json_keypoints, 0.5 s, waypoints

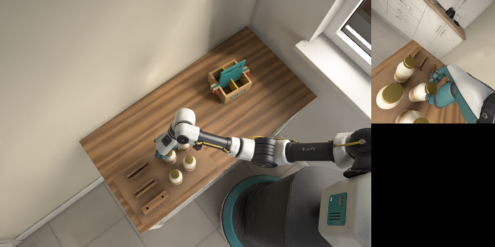R 620 -125 940, 0 0 -100, 64 77 0, 29, tips 15 23 124, 24 67 126, 6 68 125, -10 41 58, -22 41 53. Base. Camera 462 125 2170, 9 -30 -95, -97 -23 -2
{"arm": {"points": [619.5, -124.5, 1060.1, 603.9, -143.8, 940.2, 635.1, -106.0, 940.1], "thumb": [15.1, 23.5, 124.2], "index": [24.1, 67.3, 125.6], "middle": [6.3, 67.6, 125.1], "ring": [-9.9, 40.8, 58.2], "little": [-21.6, 40.6, 53.0]}, "base": [0.0, 0.0, 0.000]}

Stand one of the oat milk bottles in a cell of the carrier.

{"arm": {"points": [634.4, -157.1, 1088.1, 626.6, -168.9, 967.8, 649.3, -143.3, 968.6], "thumb": [17.9, 50.8, 115.4], "index": [21.4, 51.3, 120.6], "middle": [5.4, 54.5, 120.1], "ring": [-10.3, 43.1, 55.6], "little": [-21.5, 41.3, 51.4]}, "base": [0.0, -0.1, 0.000]}
